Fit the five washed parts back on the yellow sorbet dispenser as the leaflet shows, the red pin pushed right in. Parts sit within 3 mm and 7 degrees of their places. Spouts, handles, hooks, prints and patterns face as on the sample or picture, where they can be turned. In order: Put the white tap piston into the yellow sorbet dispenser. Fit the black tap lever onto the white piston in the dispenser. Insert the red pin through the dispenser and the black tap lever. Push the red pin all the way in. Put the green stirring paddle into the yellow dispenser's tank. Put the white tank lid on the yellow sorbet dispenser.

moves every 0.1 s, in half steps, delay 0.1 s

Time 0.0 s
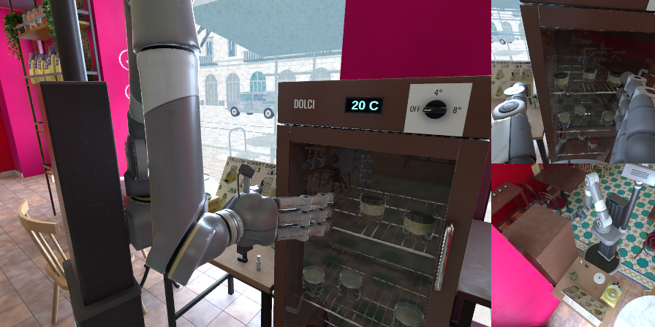C515 R519557385566507575575501434153t500408676i530590678m500590678r470590678e467456357

hold
Ri500503499r500503499
Ri500513494r500513494
Ri500520490r500520490
Ri500527483r500527483
Ri500521485r500521485
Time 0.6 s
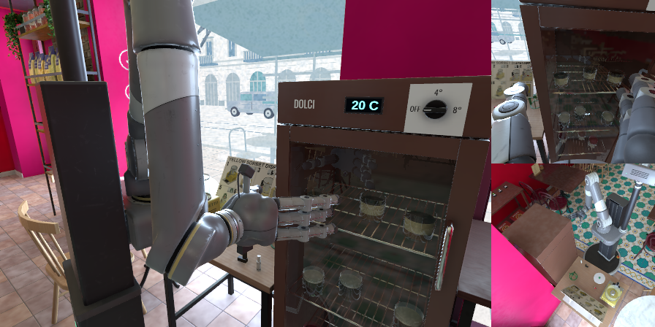C515 R519557385566507575575501434153t500408676i530606671m500590678r470606671e467456357

Ri500514489r500514489
Ri500507494r500507494
hold
Rt500501500m500499500
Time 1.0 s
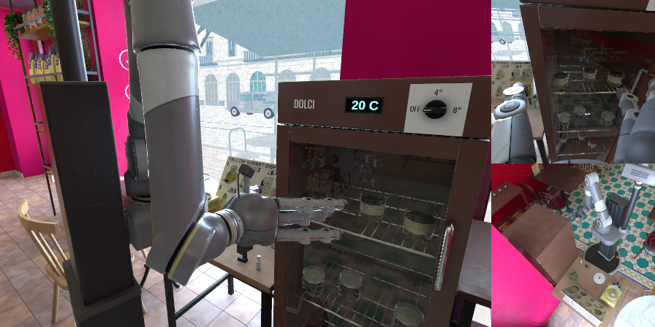C515 R519557385566507575575501434153t500407676i530624658m500590678r470624658e467456357

R501492499t500509500m500491500
R506480497t500512500m500488500e509488525
R510460493t500511499m500489499e513476547
R516438485t500509499m500490499e502466562
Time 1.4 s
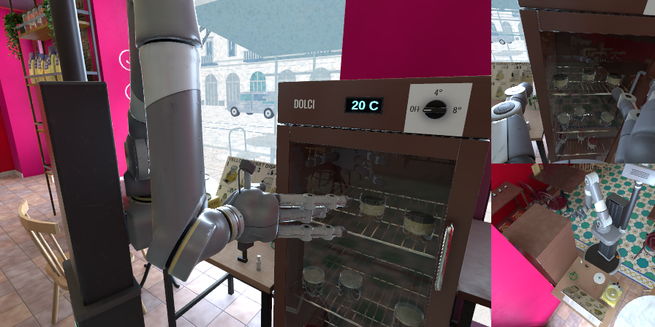C515 R520554384566507575575502433139t500417677i530625657m500579679r470625657e467455359

R524416476t500507500m500489500
R529400469t500507500m500488500
R530390468t500507500m500488500
R529388469t500507500m500488500
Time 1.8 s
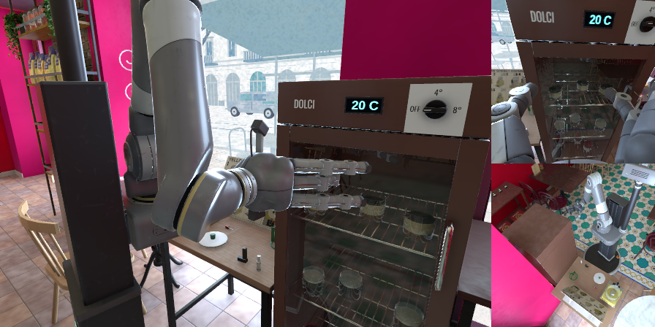C515 R526535379566508575575501434116t500426676i530625657m500566678r470625657e464446374

R530386470t500508500m500488500
R530386473t500508499m500489500
R531386478t500509500m500495500
R531386480t500509500m500496500
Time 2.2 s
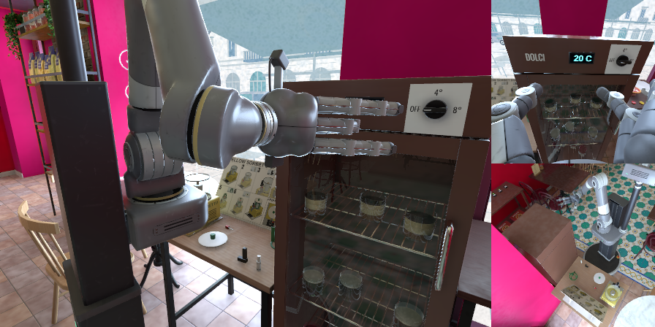C515 R532510373566508575575502434094t500435676i530625657m500552678r470625657e455441388

R531384483t500510500
R532384488t500510500
R530384495t500501500i500499501m500494500r500499501
R528384502t500508500i500495505m500483498r500495505
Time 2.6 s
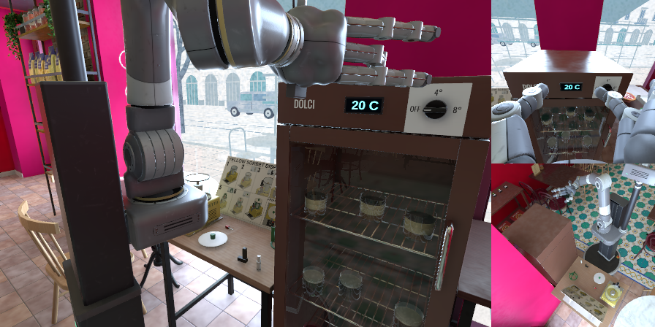C515 R539484370566508575575502434081t500445676i530625657m500549678r470625657e450439396

R528384510t500501500i500501500m500498500r500501500
R529386520t500503500i500501499m500506501r500501499
R527390533499500499500t500501500m500510501
R523394547496498496500i500502498m500505500r500502498
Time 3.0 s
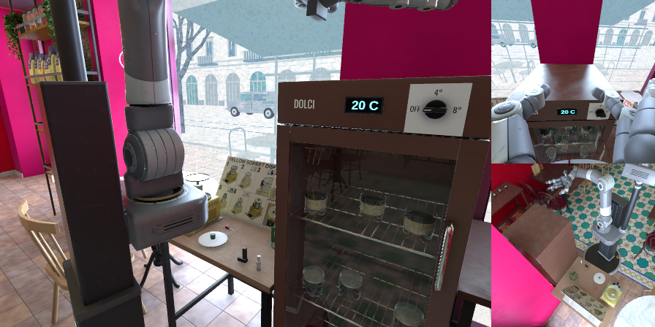C515 R545459373566508575575501434076t500447676i530623659m500546678r470623659e446438401

R519402563482492492500
R519410577467482490500
R517424587451472490500
R513440593440466493500
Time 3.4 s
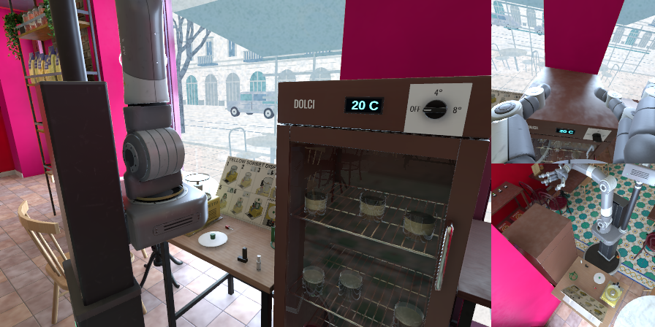C515 R549438388558520579581486444078t500448676i530623659m500549678r470623659e443437406

R509450600439468495500
R504458609442472498500
R501468618448474499500
R498478620455476498500
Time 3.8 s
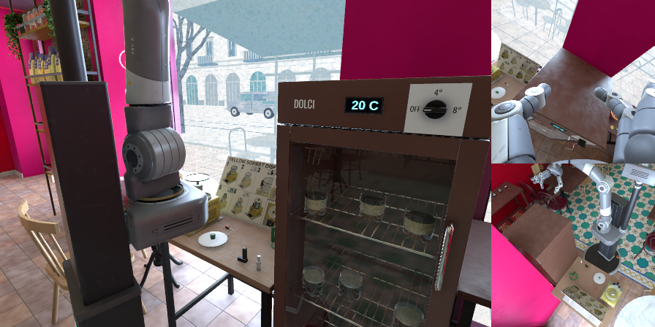C515 R550429411540555574591465477078t500448676i530623659m500549678r470623659e448438405

R498488620461478495500
R493494621464480492500
R489502623468480491500
R489510620472478490500
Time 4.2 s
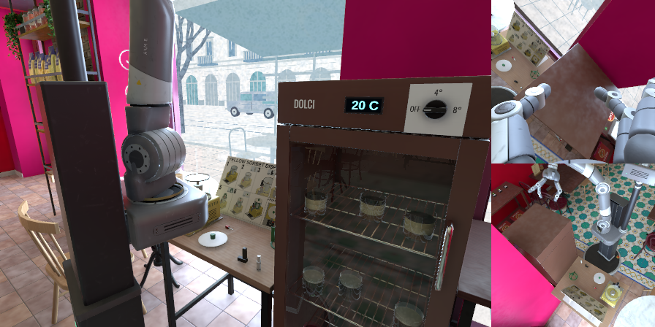C515 R549427437531574560591459504078t500448676i530623659m500549678r470623659e452438407

R490520617475478487500
R488526615477478486500
R483532615478478485500
R481540614481478485500
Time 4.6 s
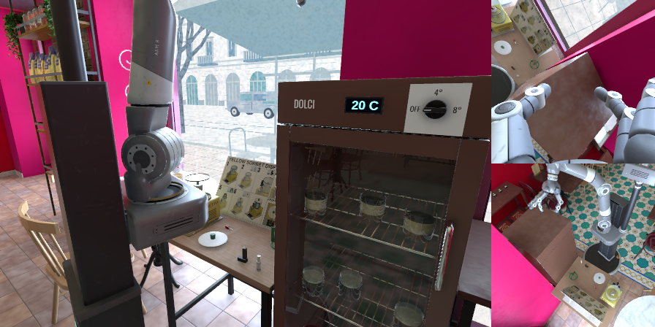C515 R546432463529582549584454527078t500448676i530623659m500549678r470623659e453438411

R483548610482476483500
R483556604484476482500
R481566598484476482500
R478572592482474483500
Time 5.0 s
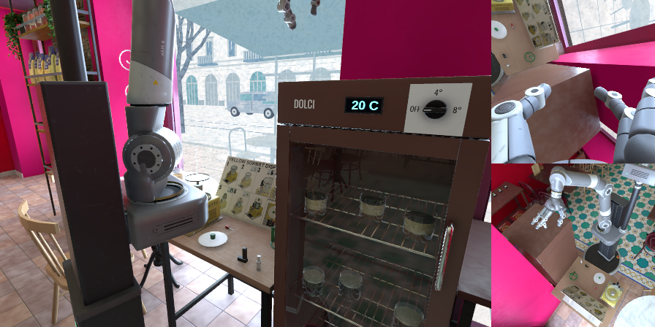C515 R543443487531585543572450548078t500448676i530623659m500549678r470623659e451438414

R476580584482474489500
R477590577482476495500
R478600565484482501500
R476604554490488504500
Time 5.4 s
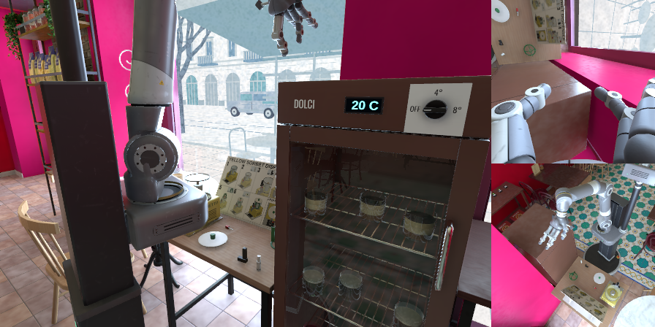C515 R537461505529588536557453568078t500448676i530623659m500549678r470623659e451438416

R474608540493494504500
R473610530
R473614521
R475616511
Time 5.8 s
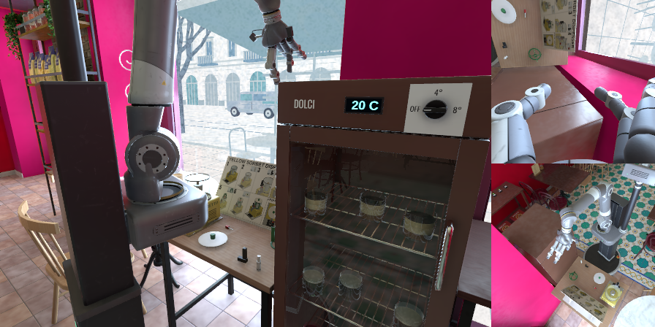C515 R532486514526591533555458572078t500448676i530623659m500549678r470623659e451438417

R476618503
R476618497
R476618492
R475616487
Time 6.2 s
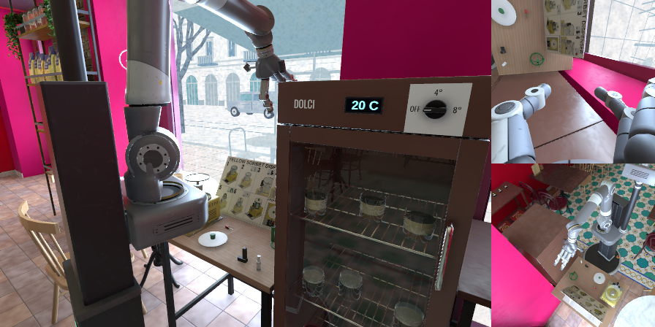C515 R526512515526591533555458572078t500448676i530623659m500549678r470623659e446438416

R475616482
R476616479
R477614478
R477614475
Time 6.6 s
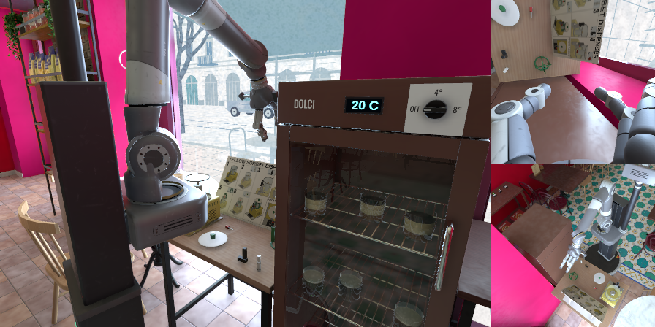C515 R521537511526591533556458572078t500448676i530623659m500549678r470623659e445438416

R480604475
R483590478e537504505
R487568485
R489552491
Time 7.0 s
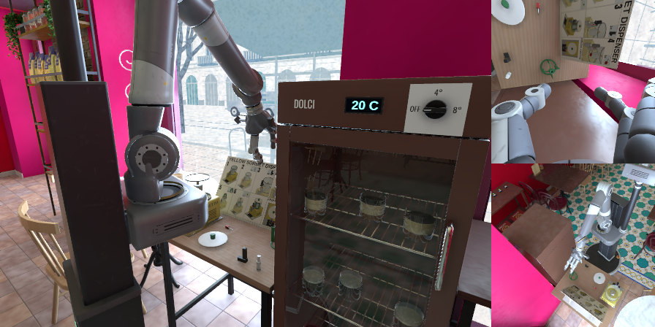C515 R517558506526591533555458572078t500448676i530623658m500549678r470623658e451438418

R493528498
R497508500
hold
hold
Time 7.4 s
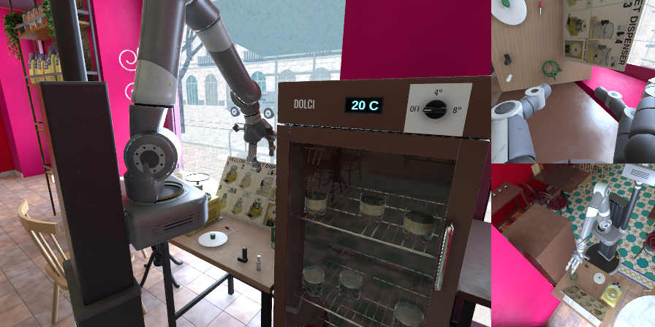C515 R516564506526591533556458572078t500448676i530623658m500549678r470623658e455439418

hold
hold
B499500500
B490500500
B475500500
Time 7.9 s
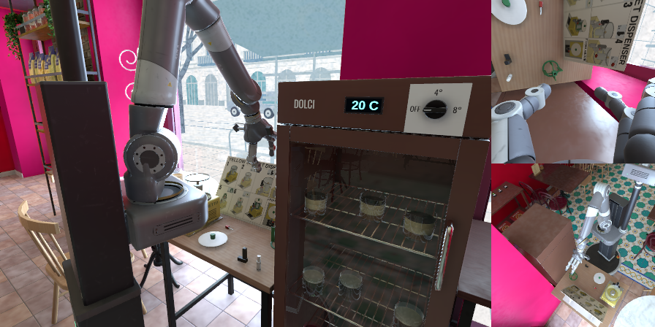C515 R516564505526591533556458572078t500448676i530623658m500549678r470623658e455439418

B461500500
B451500500
B447500501
B449500501
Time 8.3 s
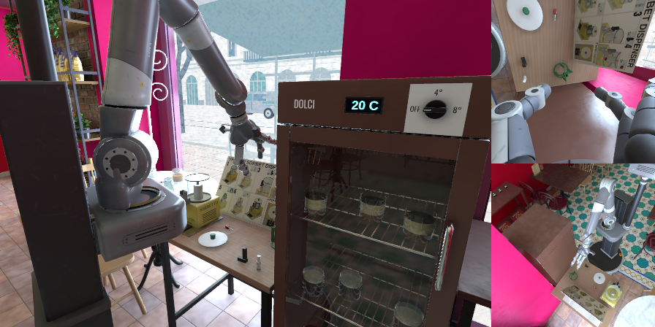C515 R501564494526591533556458572078t500448676i530623658m500549678r470623658e443439409

B457500500
B470500500
B486500500
hold
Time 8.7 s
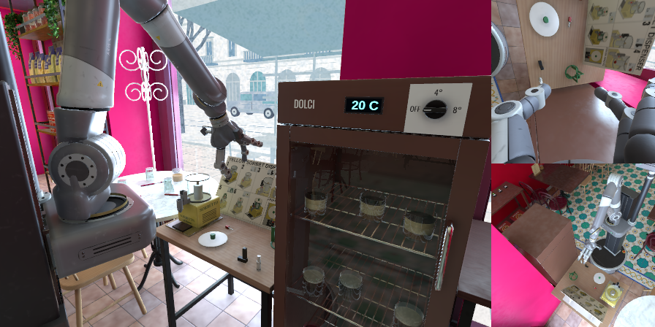C515 R488563484526590534555457572078t500448676i530623658m500549678r470623658e428439397

hold
hold
hold
hold
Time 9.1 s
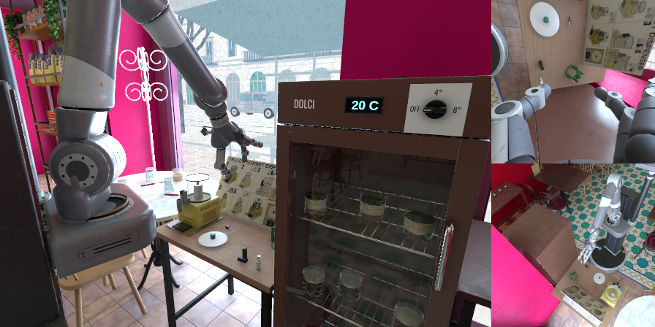C515 R488564484526591533555458572078t500448676i530623658m500549678r470623658e428439397

hold
R505508493t500507500i500502498m500493500r500502498
R512518484499500499500t500512500m500488500
R521540476493496495500t500512500m500488500
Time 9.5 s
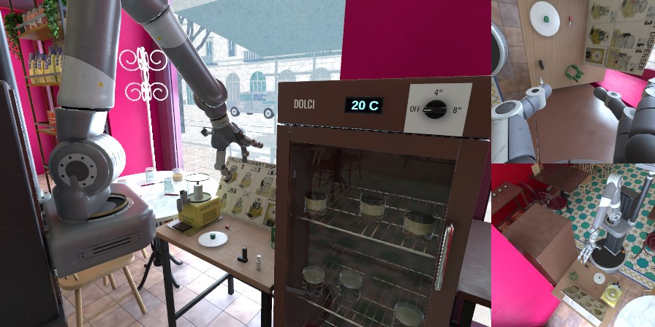C515 R489565483526591533555458572071t500451676i530623659m500546678r470623659e429439397

R527558470488494492500t500512500i500502498m500488500r500502498
R524562473482492489500t500513500m500488500
R520558477478490487500t500503499m500496499
R518554478475490484500t500511497i500500499m500485496r500500499
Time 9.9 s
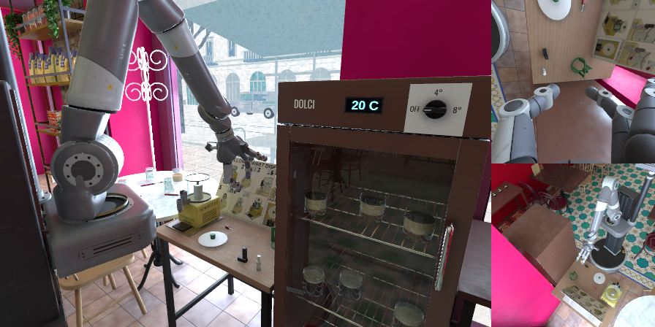C515 R494577477530592525549463579042t500465676i530622660m500531678r470622660e437441400

R518558478476490482500t500503499i500503497m500497499r500503497
R517566480476488482500t500511498i500501499m500487497r500501499
R515572478473486482500t500499501i500505495m500503502r500505495
R513576478471484480500t500507499i500503497m500490498r500503497e534540580
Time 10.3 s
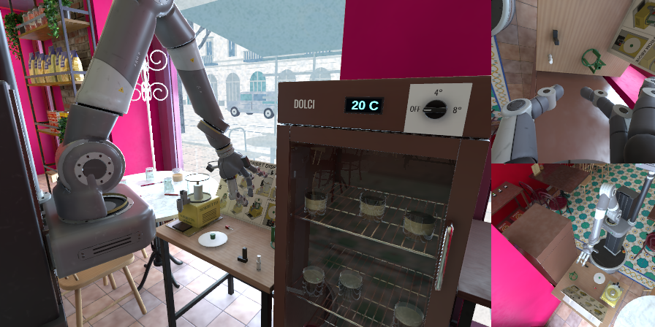C515 R498591472539591511537473589025t500473674i530619662m500521676r470619662e444446413

R510580481474484477500t500498501m500506502
R507584481477482478500i500503497r500503497
R507592481477482478500i500506494r500506494
R508600479479480476500i500507494r500507494
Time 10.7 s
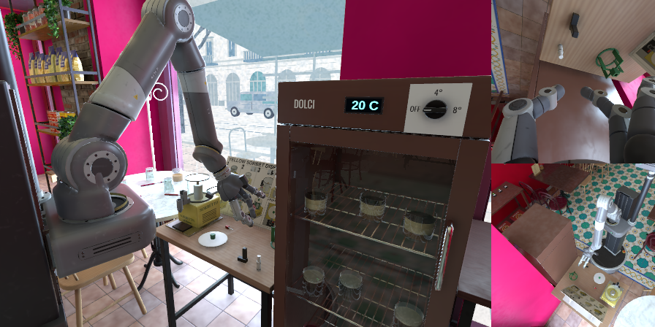C515 R501609467552586500522487597029t500472675i530618663m500525677r470618663e451456431

R510600481483482478500
R511590482488486484500i500505496r500505496
R509570486493492490500i500503497r500503497
R506546492
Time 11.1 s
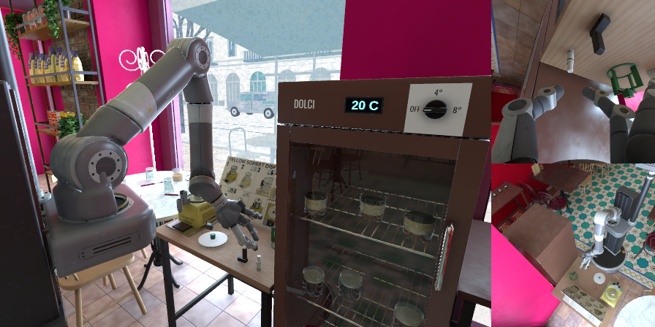C515 R503629463563578497509496599032t500471675i530624658m500526678r470624658e458475451

R503524497i500501499r500501499
R503508497
R501502499
hold
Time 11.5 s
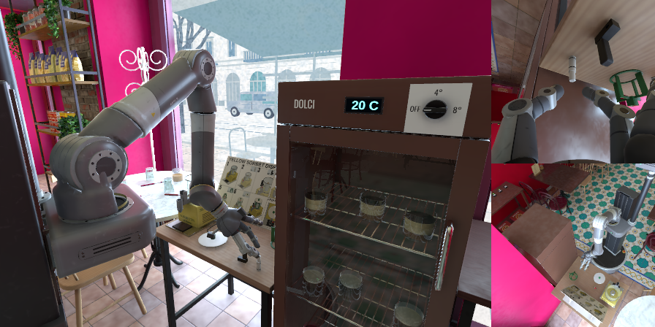C515 R504634462564577497509496600032t500471675i530625657m500526678r470625657e460482455

hold
R503512500499500499500t500504500m500496500
R507524499
R508530500m500496500
R508528500t500504500m500496500
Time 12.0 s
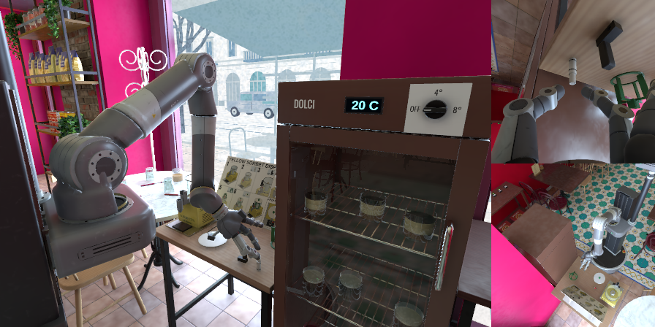C515 R505637462564576497509497600027t500474675i530625657m500524678r470625657e461485456

R504520499t500504500m500496500
R503512500m500496500
R503506500t500504500m500496500
R501502499t500504500m500496500
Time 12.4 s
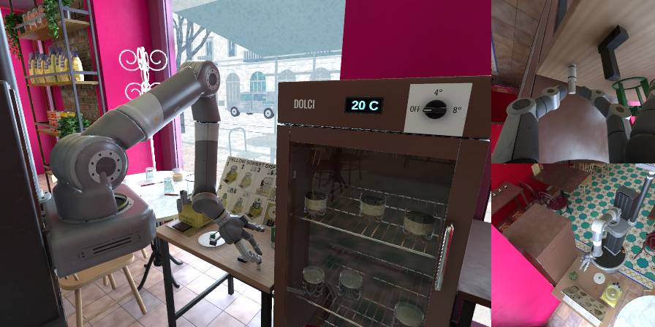C515 R506641462564576497509497600019t500478675i530625657m500519678r470625657e463490458

Rm500496500
Rt500504500m500496500
Rm500496500
R500498500t500502499m500495498
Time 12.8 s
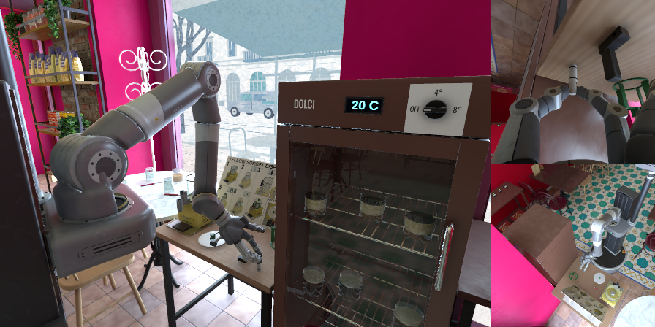C515 R506642462564576497509497600011t500481675i530625657m500515678r470625657e464490458

R499488501t500510496i500495504m500482492r500495504
R497472503t500518492i500493506m500471485r500493506
R487448509499496501500t500521490i500493506m500469483r500493506
R476428519499494501500t500521490i500492506m500469483r500492506
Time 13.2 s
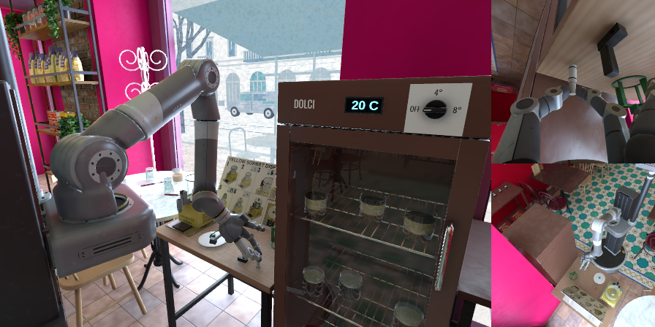C515 R506639462564576497509497600007t500483675i530621660m500513677r470621660e463487457

R456420534499488501500i500492506r500492506
R438420548498482504500i500492506r500492506
R426430558498476504500i500492505r500492505
R420442564497470503500i500492505r500492505
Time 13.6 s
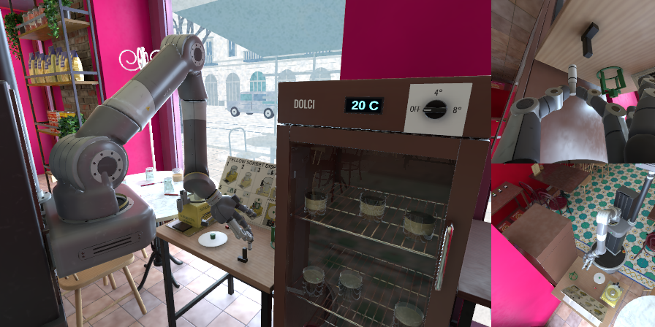C515 R497622470563578502499498600006t500483675i530612667m500513677r470612667e452471450

R414454566497468503500i500493504r500493504
R410460570497468503500i500493504r500493504
R410466570499466501500
R408472571500466503500i500495502r500495502
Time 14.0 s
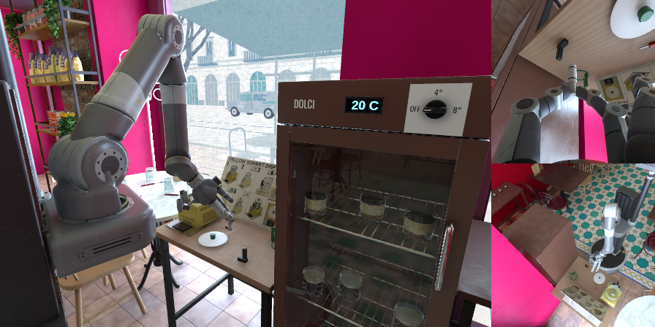C515 R478611484559579515476500597006t500483675i530603673m500513677r470603673e440462446

R408480571500466503500
R408484574501466501500i500497501r500497501
R408486574503466500500i500497501r500497501
R409486576503466500500e464502511
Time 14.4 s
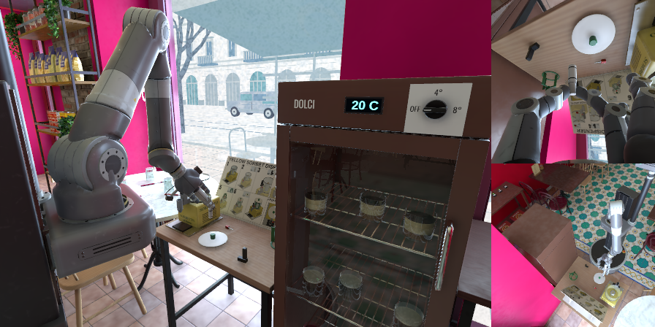C515 R457606501552580530451499587006t500483675i530597675m500513677r470597675e431459446

R414486577504466499500
R415484582504466499500
R417482585504470499500
R422480584506476497500
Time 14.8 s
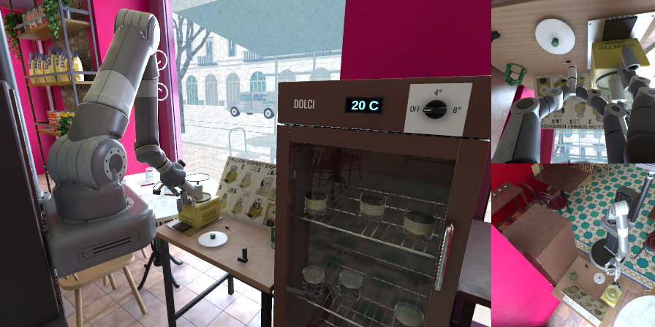C515 R438603518544579544431498572006t500483675i530595676m500513677r470595676e424460448

R431484576504484499500
R443490565503490500500
R461498546503494500500
R477504526
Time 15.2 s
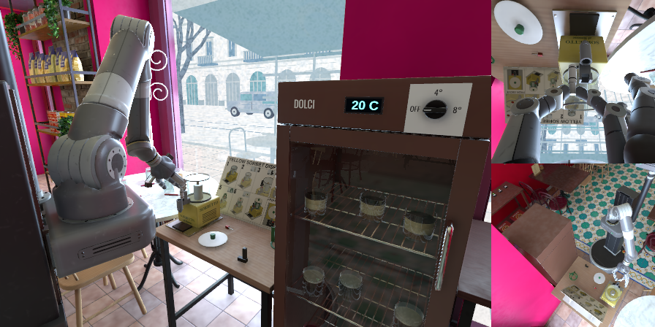C515 R422600535539577551422498562006t500483675i530595676m500513677r470595676e419463453

R491504511
hold
hold
hold
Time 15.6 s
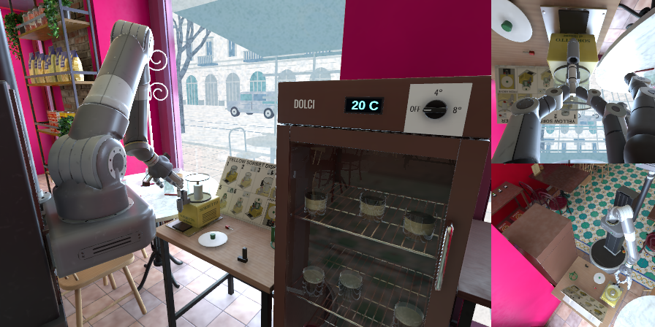C515 R419600539538577552421497562006t500483675i530595676m500513677r470595676e418465455

R500506500501500501500
R500514500
R501518501501500501500
R500516503
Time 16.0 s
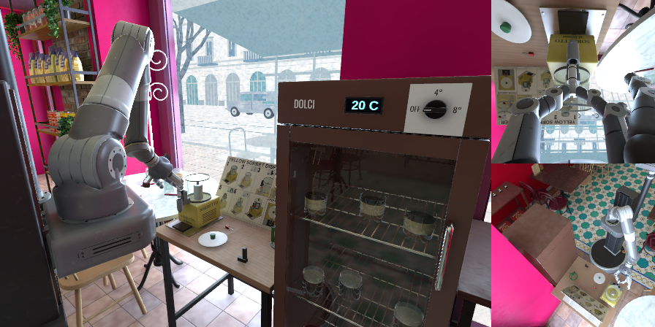C515 R419602539537577552421496562006t500483675i530595676m500513677r470595676e418466456

R500514500
R499516499
R500522500
R501528499
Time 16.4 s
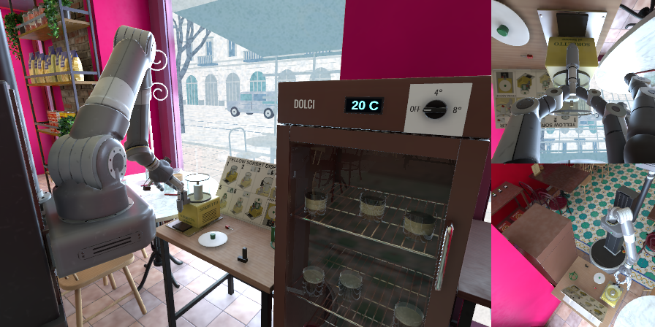C515 R419605539537576553421496562006t500484675i530595676m500513677r470595676e418468458

R501536499
R500540497
R499542499
R500540500
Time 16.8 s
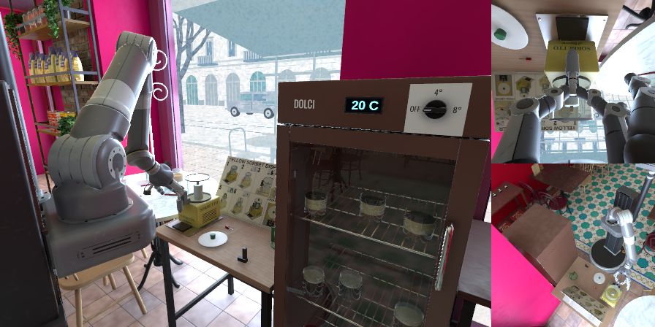C515 R419610539537576553421496562006t500484674i530595676m500513677r470595676e418471461

R501536499
R501530499
R501522499
hold
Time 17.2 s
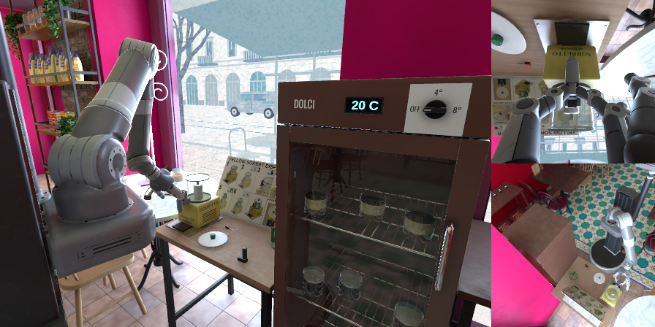C515 R419615539537576553421495562006t500484674i530595676m500513677r470595676e418475464

R501514499
R501510499
hold
hold
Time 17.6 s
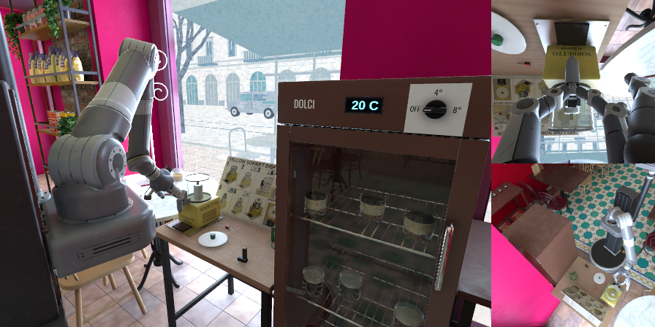C515 R419615539537576553421495562006t500484674i530595676m500513677r470595676e418475464

R501506499t500510496m500483493
R500502500t500501500m500499500
Rt500498500m500501500
R500500500t500497500m500502500
R500490497t500497500m500503500
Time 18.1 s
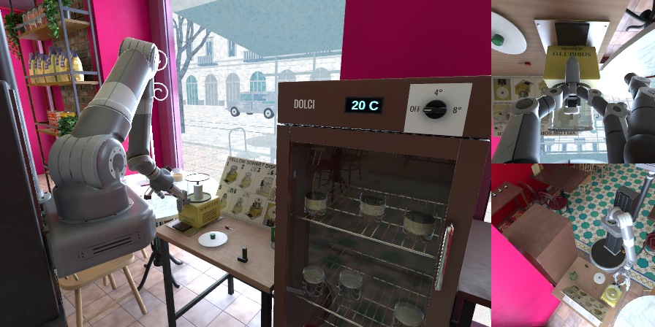C515 R419615539537576553421496562009t500482675i530595676m500514677r470595676e418474464

R502476490t500492500i500508496m500509500r500508496
R509460474500504503500t500490500i500519490m500512500r500519490
R518448457500510506500t500491501i500520488r500520488
R537450437498520510500i500517488m500506501r500517488
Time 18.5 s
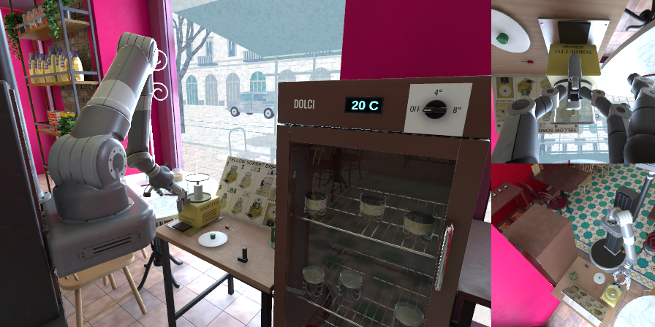C515 R420610536537577552422495562024t500475675i530604672m500522677r470604672e419470460

R558462421498530515500i500512491r500512491
R571482415498540518500i500508493r500508493
R578500416496548520500i500504496r500504496
R583518425495552518500i500501499r500501499
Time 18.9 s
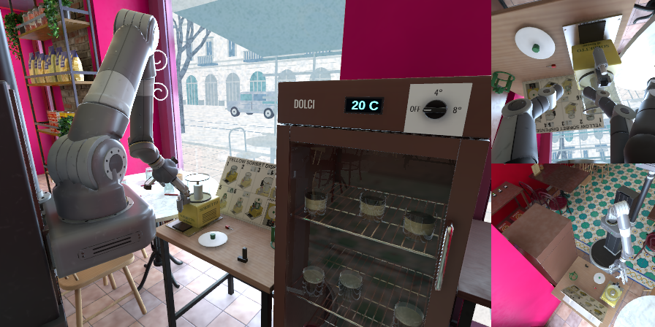C515 R431602520539581544438488577035t500470676i530623658m500528678r470623658e425459447

R587530430496552517500i500503497r500503497
R589540434496552517500i500503497r500503497
R590546438495554515500i500505496r500505496
R589550444494554514500i500503497r500503497
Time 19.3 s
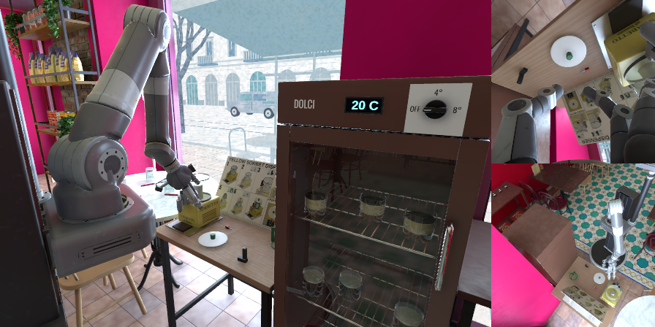C515 R449608504541587526474484595035t500470676i530620661m500528678r470620661e435458444

R588550445492552515500
R589550447492554512500i500505496r500505496
R591550446491554511500i500505496r500505496
R588550445491548508500
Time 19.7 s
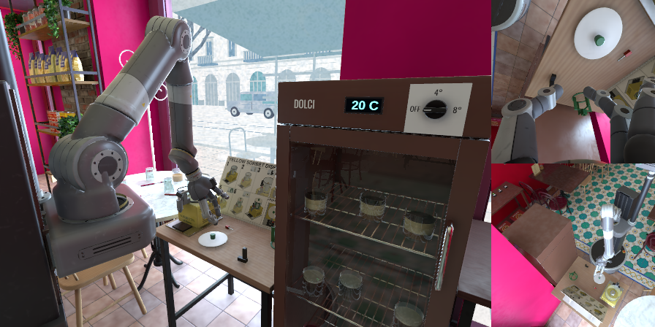C515 R469619491538592505516488598035t500470676i530620661m500528678r470620661e448465446

R586550447494540505500r500503497
R576546453494526503500
R560540462496516501500
R540530475
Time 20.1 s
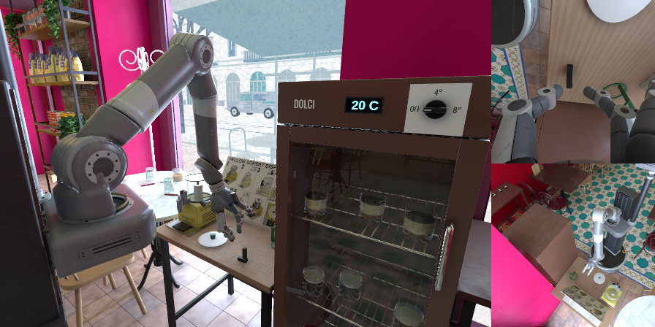C515 R488630480532594489545495589035t500470676i530624657m500528678r470624657e462475447

R522520486
R509510492
R501504499
hold
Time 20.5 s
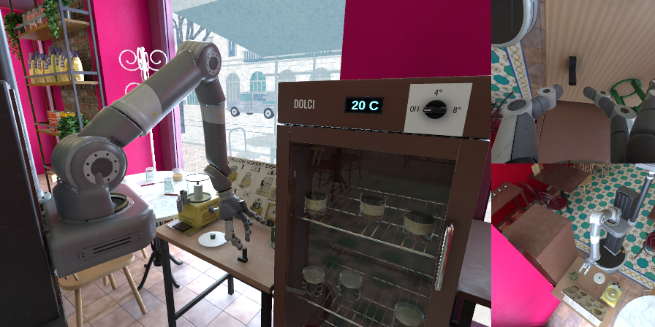C515 R493635476532594487548496588035t500470676i530624657m500528678r470625657e465478448

hold
R503512500t500504500m500495500
R504526499t500505500
R504532499t500505500m500494500
